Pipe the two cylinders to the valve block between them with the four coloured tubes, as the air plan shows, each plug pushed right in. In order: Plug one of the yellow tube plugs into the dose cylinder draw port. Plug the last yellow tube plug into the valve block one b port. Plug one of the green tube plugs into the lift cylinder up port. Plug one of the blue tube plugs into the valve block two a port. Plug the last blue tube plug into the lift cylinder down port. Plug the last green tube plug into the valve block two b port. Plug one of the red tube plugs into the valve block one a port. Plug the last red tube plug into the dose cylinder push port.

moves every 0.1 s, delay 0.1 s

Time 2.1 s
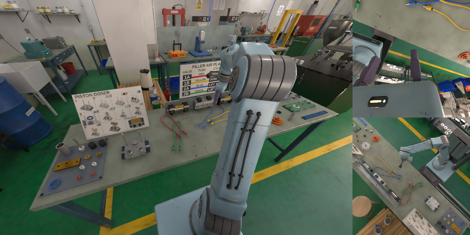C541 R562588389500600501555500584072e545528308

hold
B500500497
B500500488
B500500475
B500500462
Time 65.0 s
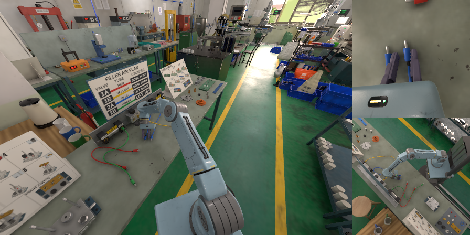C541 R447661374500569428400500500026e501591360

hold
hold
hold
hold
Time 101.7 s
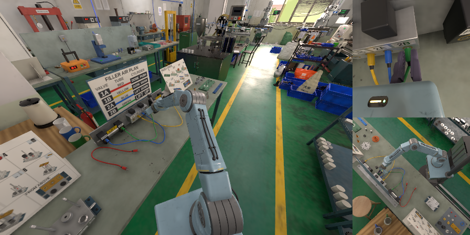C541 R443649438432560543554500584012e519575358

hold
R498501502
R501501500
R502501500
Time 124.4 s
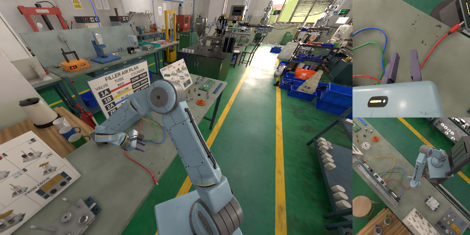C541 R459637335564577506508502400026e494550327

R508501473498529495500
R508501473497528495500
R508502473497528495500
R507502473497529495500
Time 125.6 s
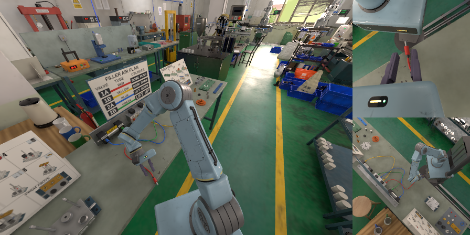C541 R467647308546561436419500442026e501555338

R499508501
R500503501
R500501500
hold
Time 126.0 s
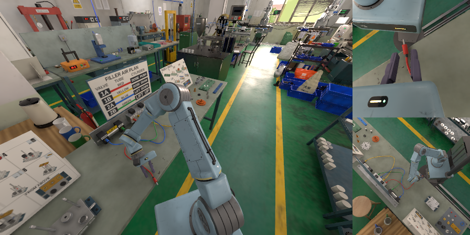C541 R467650308546561435419500442026e499558340

R500500500
hold
R502502499500499500500
R507506497500498500500
R511511495500497499500
R512514495500496499500
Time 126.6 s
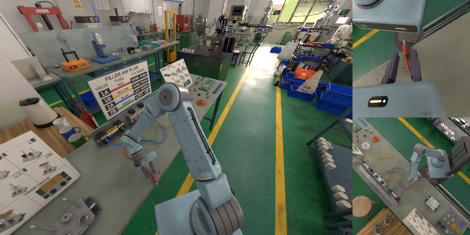C541 R468651307547561436420500441026e499559340

R509515496
R506515498500498500500
R503513499
R502508499500500500500
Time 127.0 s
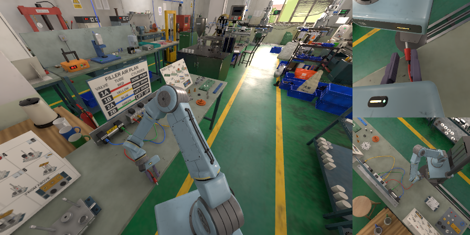C541 R472658305550560438422500437026e497562341

R501504500
R500502500
hold
R500501500500500500474
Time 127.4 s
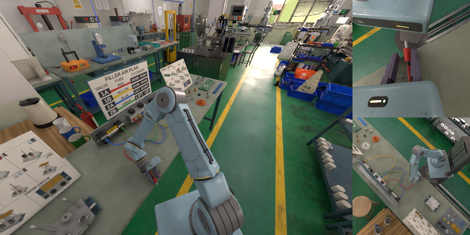C541 R473660305550560438422500437026e496563342

hold
hold
hold
hold
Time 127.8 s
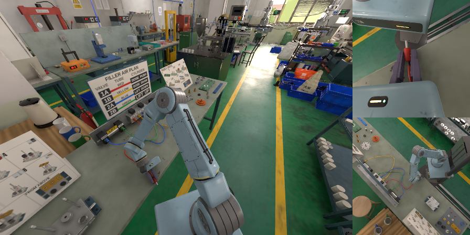C541 R473660305550560438422500437013e496563342

hold
hold
hold
R500493500
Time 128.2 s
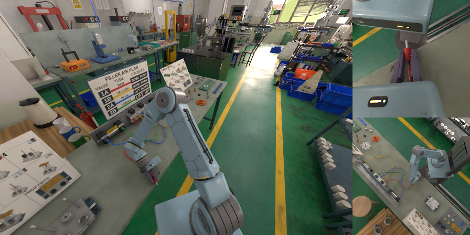C541 R473660305550560438422500437012e496563342

R500483500
R500469501500499500500e513480490
R500460503500497500500e516476486
R500457511500492500500
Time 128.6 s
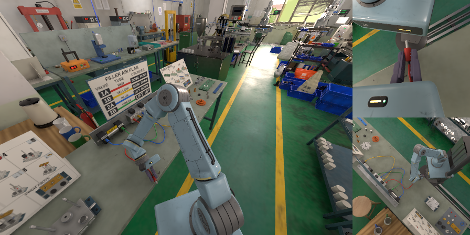C541 R473652305551560438423500437012e500558340

R500459519499487500500
R500470529499480499500
R500483537500474499500
R499493541500471499500
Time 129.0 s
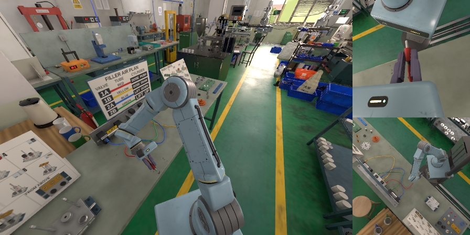C541 R473636314561561449436500423012e503550334

R500498542500470499500
R500501542500470500500
R500502543500470500500
R500502544501470500500
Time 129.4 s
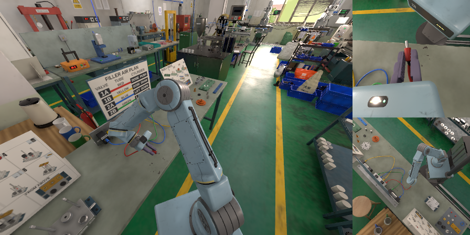C541 R473634331577560479474500403012e498552333

R499501544501469500500
R499501543500470499500
R499502544500470499500e503498500
R499502544501470500500e509497502
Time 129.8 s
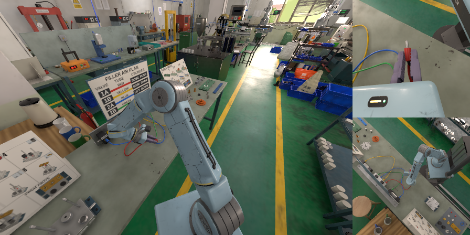C541 R473634350579560514518500402012e495551330

R499501544501470501500e512495501
R498501544500469500500e514494502
R499502543500470500500e517494504
R499502544500470500500e520495506
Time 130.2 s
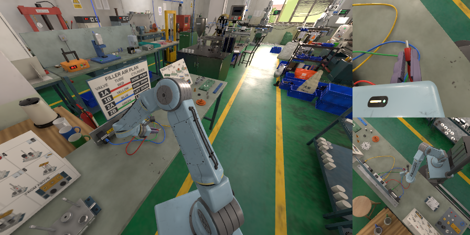C541 R473635369565560547559500419012e500549331

R498502544500470500500e524496507
R498502543500470500500e526497508
R498501544500469500500e529498509
R497501544500470501500e531500511
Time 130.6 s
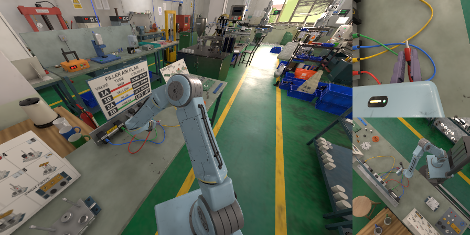C541 R473636389539560570588499452012e509548334

R497502544500470501500e533503513
R497502543500470500500e534506514
R497502544500469500500e536510516
R497502544500469501500e537514519
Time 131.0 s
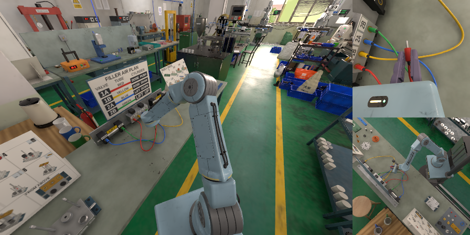C541 R471636408505560580600499494012e523549339

R497502543500470501500e536518520
R497502541499471500500e531521520
R497501539500473500500e523522518
R498501536500475501500
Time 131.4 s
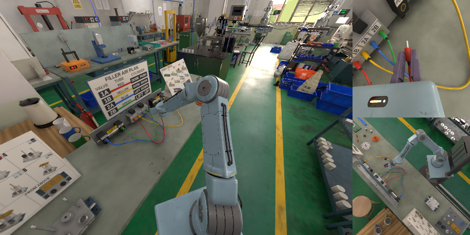C541 R470637426471561574593500537012e536556347

R498502532500477501500
R498501530500480501500
R498502528500481500500
R496504528500482500500
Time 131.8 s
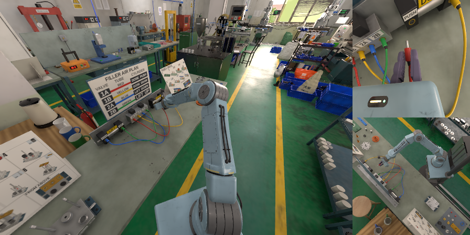C541 R469637441447560560575500566012e537564353

R495509527500483500500
R493517522500487500500
R492523516500492500500
R492520510
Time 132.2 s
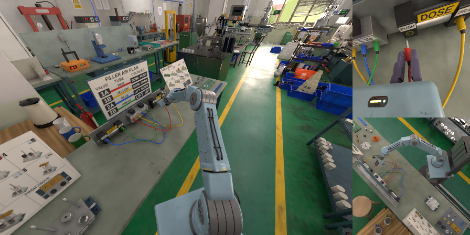C541 R467642452434560545557500582012e530576360

R494514505
R497508502
R499505501
hold
